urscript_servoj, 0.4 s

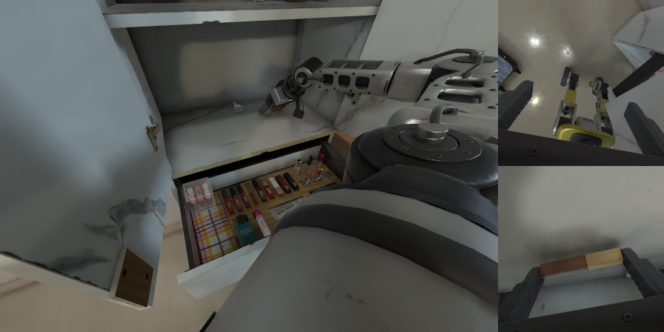R joints 78 100 -87 95 -101 42 18, 427 -604 998, 62 -20 -76, 30 95 0, 94. L joints 138 36 -101 89 -50 108 -119, 385 165 1270, 0 -2 -100, 9 -100 2, 110. Torso joints 438. Base. Head -50 45. Camera 92 -62 1314, 45 -54 -71, -77 -64 0
servoj([1.3659, 1.7540, -1.5163, 1.6664, -1.7576, 0.7388, 0.3220]) # right
rq_move(36) # right
servoj([2.4080, 0.6351, -1.7578, 1.5597, -0.8813, 1.8765, -2.0787]) # left
rq_move(0) # left
set_torso([0.438])
set_base([0.000, 0.000, 0.0000])
set_head([-0.8740, 0.7849])

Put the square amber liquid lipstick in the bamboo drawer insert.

servoj([1.3544, 1.7454, -1.5293, 1.6542, -1.7494, 0.7204, 0.3189]) # right
rq_move(1) # right
set_base([0.000, 0.000, 0.0001])
set_head([-0.8720, 0.7846])
